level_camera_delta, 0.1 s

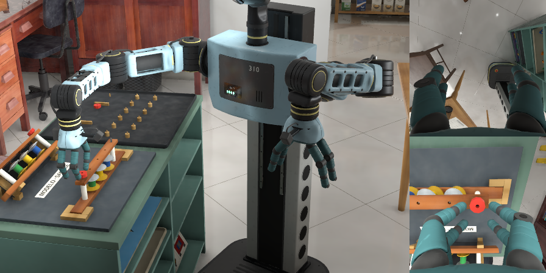R -381 827 1533, 0 100 0, -21 0 -98, 37, tips 18 -26 131, 19 27 131, -19 26 131, -19 -26 131. L 199 671 1217, 0 100 0, -81 0 58, 112, tips 19 66 131, 19 -66 131, -19 -66 131, -19 66 131. Base. Camera 947, -1 43 90, 100 2 0

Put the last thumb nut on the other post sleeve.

R499491502500499500499t500500500m500500500r500500500 L500500500500500500500 B500500500
